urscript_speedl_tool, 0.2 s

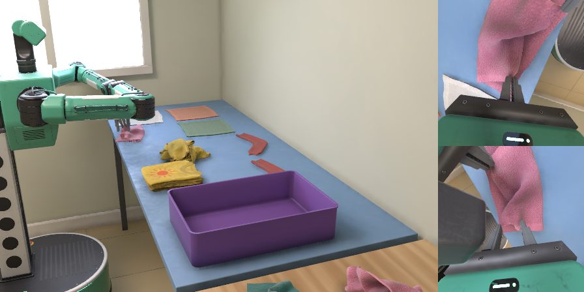R -479 682 2145, 0 99 16, 100 -1 1, 40. L -508 707 2285, 23 97 9, -90 24 -35, 4. Base. Camera 740, -1 34 94, 100 2 0

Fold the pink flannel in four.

speedl(in_tool([0.023, -0.031, 0.058, 0.00, 0.00, 0.00]), a=5) # right
rq_move(161) # right
speedl(in_tool([0.000, 0.000, 0.000, 0.00, 0.00, 0.00]), a=5) # left
rq_move(255) # left
set_base([0.000, 0.000, 0.00])
